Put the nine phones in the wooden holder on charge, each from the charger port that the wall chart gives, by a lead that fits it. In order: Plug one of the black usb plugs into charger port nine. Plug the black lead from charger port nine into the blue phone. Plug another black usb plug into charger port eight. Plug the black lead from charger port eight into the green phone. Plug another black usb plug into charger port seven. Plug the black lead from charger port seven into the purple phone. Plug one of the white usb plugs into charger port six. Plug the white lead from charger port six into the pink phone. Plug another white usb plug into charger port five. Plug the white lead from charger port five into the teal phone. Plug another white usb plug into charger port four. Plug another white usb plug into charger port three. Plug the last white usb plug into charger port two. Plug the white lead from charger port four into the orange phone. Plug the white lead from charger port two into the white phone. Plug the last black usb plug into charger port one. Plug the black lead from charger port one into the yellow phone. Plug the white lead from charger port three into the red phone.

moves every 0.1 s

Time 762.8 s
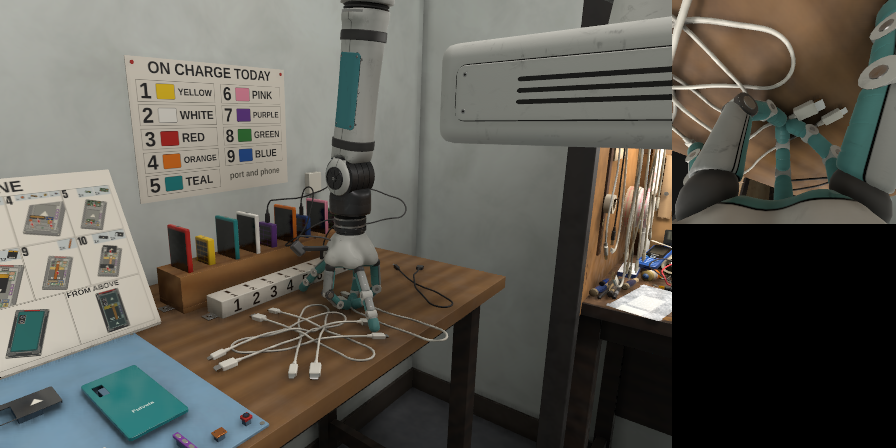C514 R504588449500600500582500557000t500491634i612463629m506506634r495504634l387464629e520426430

Ri497501503l504501504
Rt500507495i496502504l505501505
Rt500507495i494502505m494494496l505501504
Rt500508494m494494495r505495495l502501502
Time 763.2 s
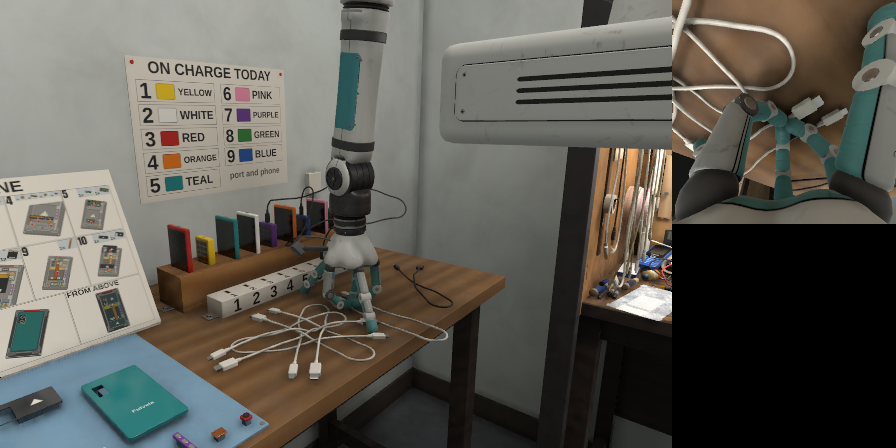C514 R504588449500600500582500557000t500492634i608465634m506506634r495505634l393465634e520426430

Ri495501504l501500501
Rt500509493i496501503m493493494r506494494
Ri496501503
R501500499t500510492m493492493r507493493l501500501
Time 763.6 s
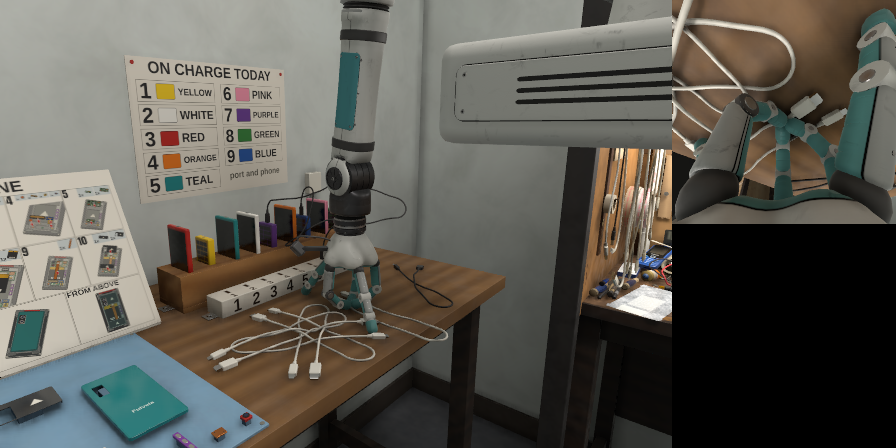C514 R504588449500600500582500557000t500492634i605466635m506505634r495505634l393465634e520426430

R501495499i496501503
R501487499t500511491i496502503m492492492r507492492l502501501
R501477500i496501503m492491492r508492491l502501502
R501469500i496502503l503501502
